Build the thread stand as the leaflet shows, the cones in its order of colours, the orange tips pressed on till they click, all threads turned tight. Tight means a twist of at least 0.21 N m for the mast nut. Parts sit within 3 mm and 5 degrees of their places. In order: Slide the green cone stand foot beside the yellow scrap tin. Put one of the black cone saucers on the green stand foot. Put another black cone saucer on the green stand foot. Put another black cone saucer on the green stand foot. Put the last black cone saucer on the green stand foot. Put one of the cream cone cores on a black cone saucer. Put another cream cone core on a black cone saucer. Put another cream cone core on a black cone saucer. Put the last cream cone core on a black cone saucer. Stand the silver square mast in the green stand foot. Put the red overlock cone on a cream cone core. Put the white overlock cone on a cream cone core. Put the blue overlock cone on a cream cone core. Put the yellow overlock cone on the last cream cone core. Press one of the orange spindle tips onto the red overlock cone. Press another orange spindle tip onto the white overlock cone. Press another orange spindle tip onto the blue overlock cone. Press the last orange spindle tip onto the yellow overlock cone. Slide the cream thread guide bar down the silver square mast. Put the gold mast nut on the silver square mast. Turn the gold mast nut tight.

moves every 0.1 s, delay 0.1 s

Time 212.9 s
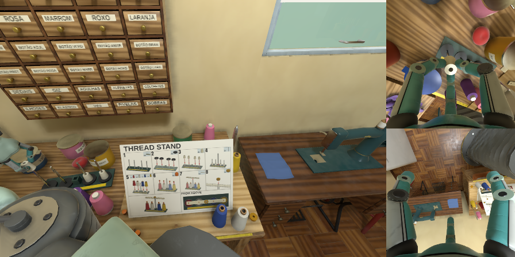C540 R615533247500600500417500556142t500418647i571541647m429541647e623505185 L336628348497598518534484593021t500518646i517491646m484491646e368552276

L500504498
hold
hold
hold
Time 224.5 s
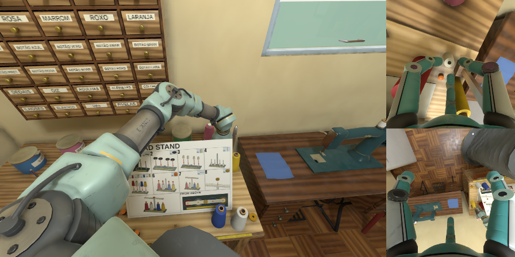C540 R614533246500600500417500556142t500418647i571541647m429541647e622505184 L536655395507598520556480580038t500526646i523487646m476486647e479560352

L497514500
L498516500499500500500
L499514500
L499512499
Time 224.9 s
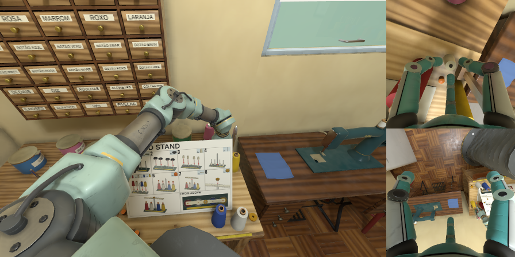C540 R614533246500600500417500556142t500418647i571541647m429541647e622505184 L536659395507598520556480580038t500526646i523487646m476486647e480564352

hold
hold
L498500499
hold
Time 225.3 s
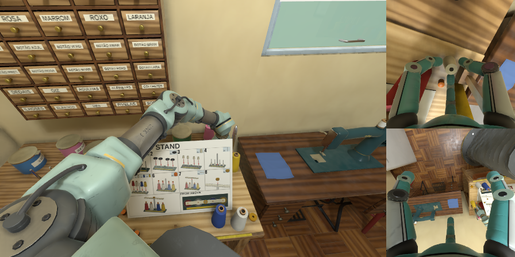C540 R614533246500600500417500556142t500418647i571541647m429541647e622505184 L536662395507598519556480580038t500526646i523487646m476486647e481567351

hold
Lt500496500i496502500m505503499
hold
Li496502500
Lt500496500i496502500m504502500
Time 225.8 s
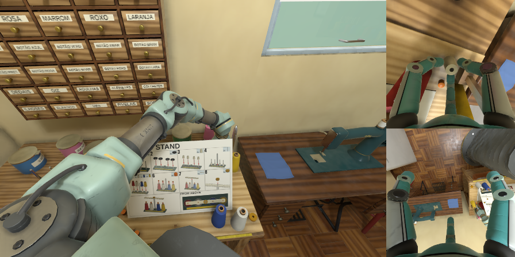C540 R614533246500600500417500556142t500418647i571541647m429541647e622505184 L536662395507598519556480580031t500523646i520488647m480488646e481567351

Li496502500m504502500
Lt500496500i496502500
Lt500496500i496502500m504502500
Lt500501500i496503500m499500500
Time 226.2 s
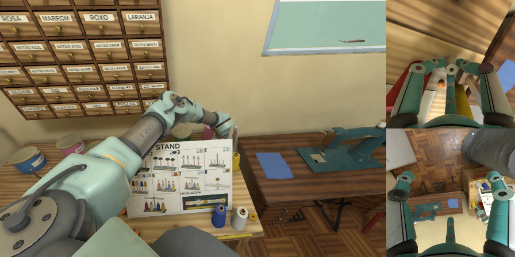C540 R614533246500600500417500556142t500418647i571541647m429541647e622505184 L536662395507598519556480580024t500520647i517490647m483490647e481567351

Lt500498499i496502498m504503498
Lt500495498i492504496m508505496
Lt500493497i493504496m509505496
hold
hold
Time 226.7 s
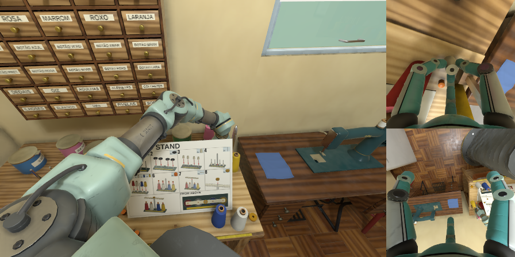C540 R614533246500600500417500556142t500418647i571541647m429541647e622505184 L536662395507598519556480580022t500520646i515491646m483491646e481567351

Lt500495498
hold
hold
L499486499
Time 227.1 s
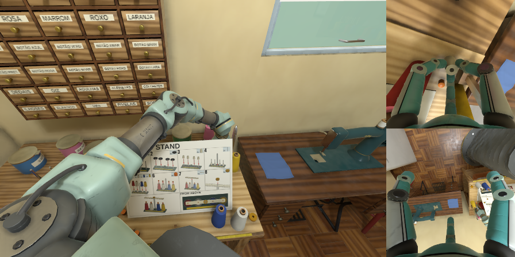C540 R614533246500600500417500556142t500418647i571541647m429541647e622505184 L536662395507598519556480580021t500519646i515491646m483490646e481567351

L499471499
L498452499
L498440498
L495432497
